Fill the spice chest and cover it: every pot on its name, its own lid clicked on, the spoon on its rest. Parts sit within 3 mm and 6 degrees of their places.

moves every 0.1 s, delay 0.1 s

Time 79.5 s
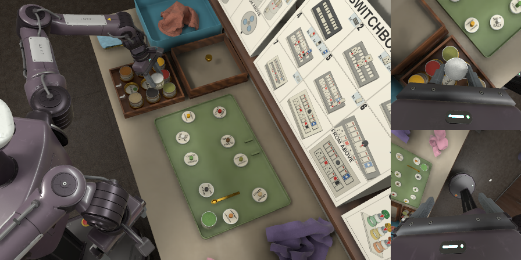C561 R465712301500600500442500419110e407645245 L465807478534593484459500409051e384709455

L473520523
L484525512
L494516504
hold
hold
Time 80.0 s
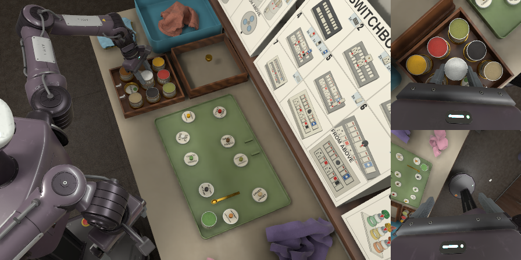C561 R465712301500600499442500419110e407645246 L456817487534593484459500409051e384710455

L498498499
hold
hold
L499507499
L500514499
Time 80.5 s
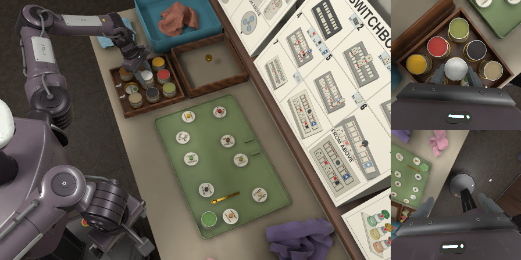C561 R465712301500600500442500419110e407645245 L456817488534593485459500409051e384709455

L500514499
L499511499
L498505499
hold
hold
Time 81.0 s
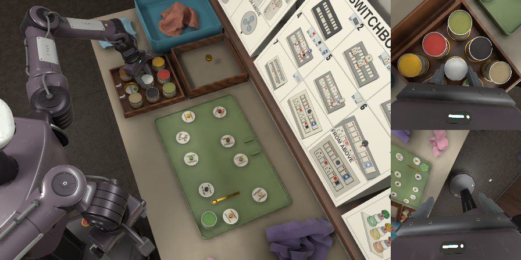C561 R465712301500600500442500419110e407645245 L456823487534593485459500409051e387712456

hold
L499500499500500500517
hold
hold
hold
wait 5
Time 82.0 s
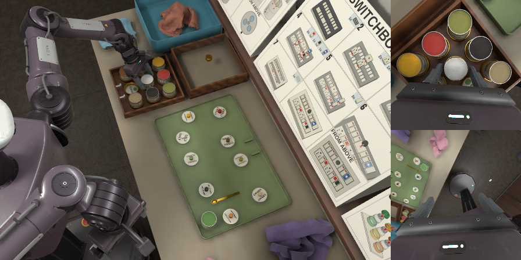C561 R465712301500600500442500419110e407645246 L455823487534593485459500409066e387712456

hold
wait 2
L500484499
L501469495501500501500
L505466482501500502500e485490495
L512469468501500503500e489496495
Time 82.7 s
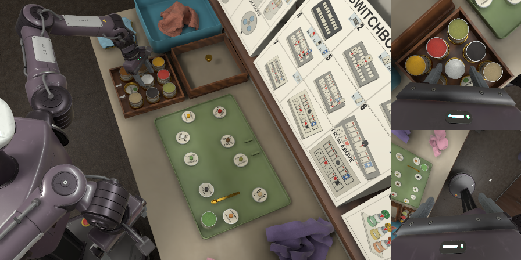C561 R465712301500600499442500419110e407645246 L456815486533593486459500409068e384709455

L517480457501500503500
L519491451502500504500
L521496450501500504500
L520499450501501503500
L520500450501501503500
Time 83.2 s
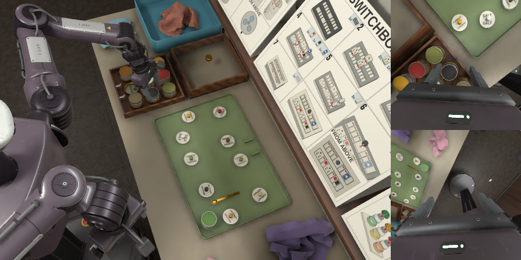C561 R465712300500600500442500419110e407645246 L467808461527596488459500409068e382708454

L520499449501500503500
L520499449501500503500e527509509
L519499449502500503500e533510508
L520499450502500503500e541508507
L520500450501500504500
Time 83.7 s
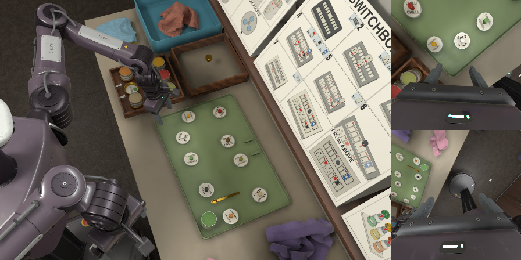C561 R465712301500600500442500419110e408644245 L477808436522597491459500409068e395711458

L521498450501500503500
L520499449501500503500
L519499449501500503500
L519499450502500503500
L520499450502500503500
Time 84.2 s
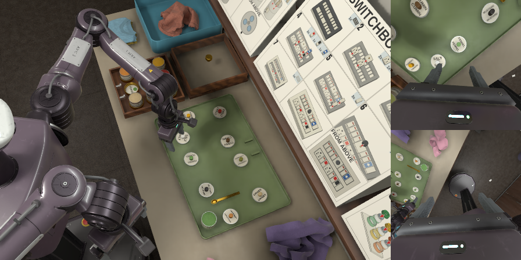C561 R465712301500600499442500419110e407644245 L490808406515599493459500409068e424715458

L520499449501500503500
L520499449501500503500
L520499449501500503500e555504462
L519499450502500504500e551500459
L519499450502501503500e546498455
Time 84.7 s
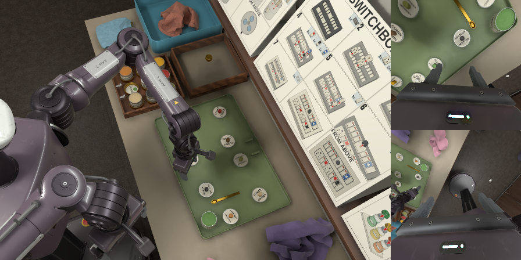C561 R465712301500600499442500419110e407645245 L501808381509599496459500409068e456719443

L519500449501501503500e542495450
L519502450501500503500e537493447
L520505451501500503500e531493445
L519508452501500503500e525500444
L515511460501500502500e518504450
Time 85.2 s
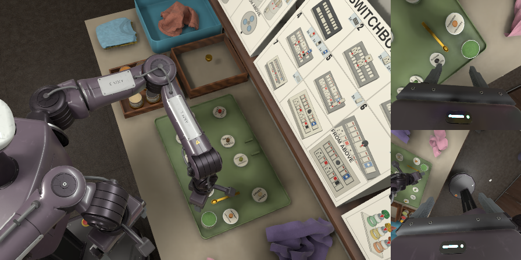C561 R465712300500600499442500419110e407644245 L513810351502600499459500409068e477716416

L510513471501500501500e511500460
L505509485e505498477
hold
hold
hold
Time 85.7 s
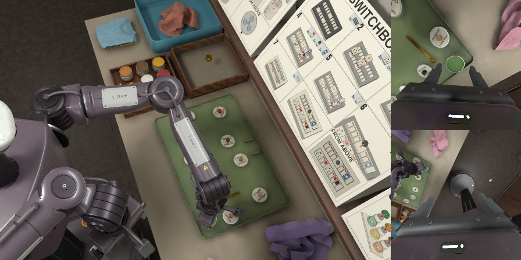C561 R465712300500600500442500419110e407645245 L517815341500600500459500409068e483716399

hold
hold
L499512500
L499523500
L499523500
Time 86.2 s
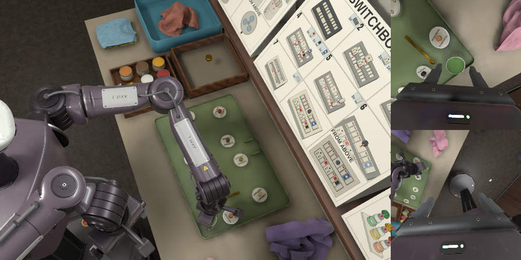C561 R465712300500600500442500419110e407645245 L518816341500600500459500409068e483717399

L500515500
L499508501
hold
hold
hold
L499499500500500500460
